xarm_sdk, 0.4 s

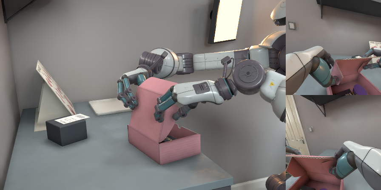R 861 90 1011, 2 71 -71, 94 23 26, 1, tips 23 42 153, 31 62 153, 6 64 151. L 789 270 1013, 38 -59 -71, -92 -27 -27, 38, tips 21 -29 153, 30 -87 154, 6 -88 154. Base. Camera 1026 1145 1283, -18 -96 -22, -98 19 -5
right.set_servo_cartesian([860.6, 90.5, 1010.9, 159.5, -40.9, 117.8])
right.set_gripper_position(4)
right.move_thumb(22.7, 42.4, 152.6)
right.move_index(30.5, 62.4, 153.2)
right.move_middle(6.1, 64.2, 151.3)
left.set_servo_cartesian([789.5, 270.2, 1013.2, -159.0, -40.4, -87.6])
left.set_gripper_position(270)
left.move_thumb(20.5, -29.2, 153.3)
left.move_index(29.9, -87.1, 154.5)
left.move_middle(6.1, -87.6, 154.5)
base.move(0.0, 0.0, 0.0)

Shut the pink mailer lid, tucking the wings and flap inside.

right.set_servo_cartesian([841.9, 88.2, 999.5, 144.8, -36.9, 129.4])
right.set_gripper_position(0)
right.move_thumb(24.4, 67.4, 143.5)
right.move_index(29.0, 47.5, 146.1)
right.move_middle(6.9, 55.5, 146.8)
left.set_servo_cartesian([771.6, 264.6, 998.0, -147.4, -37.1, -94.8])
left.set_gripper_position(272)
left.move_thumb(22.1, -28.6, 153.3)
left.move_index(29.9, -87.4, 154.5)
base.move(-0.1, 0.1, 0.0)
